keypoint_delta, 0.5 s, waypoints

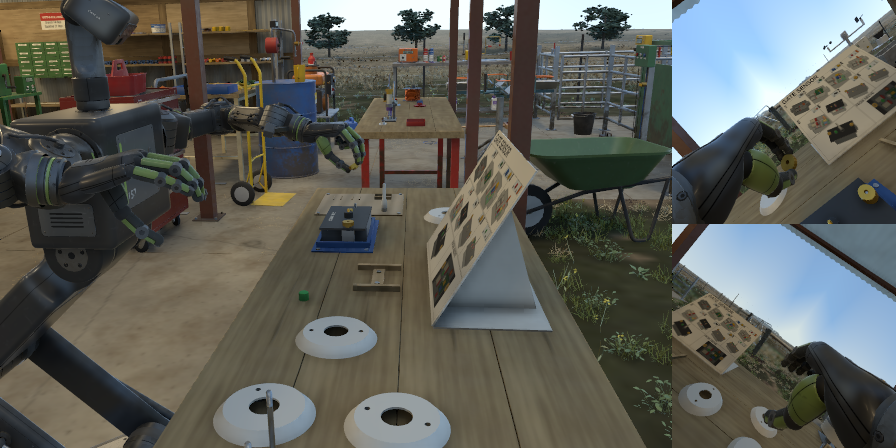R -216 215 775, 69 71 10, 71 -70 10, 70, tips 15 5 125, 21 89 126, 4 89 125, -12 90 122, -27 91 108. L 31 280 1418, 57 79 -21, -75 61 26, 18, tips 15 -28 124, 24 -61 126, 7 -61 125, -10 -42 56, -22 -41 51. Base. Camera 460, -1 29 96, 100 3 0

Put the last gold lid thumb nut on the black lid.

R500500500504497500497504499t500500500i500500500m500500500r500500500l500500500 L530518533459518526443547535t501488497i499507498m500505498r499499500l500499500 B500500500
